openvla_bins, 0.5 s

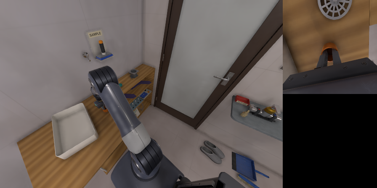R -319 129 834, 0 71 70, 60 -56 57, 17. Base. Camera 700, 0 -72 -70

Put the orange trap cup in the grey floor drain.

128 124 124 128 128 128 53 128 128 128
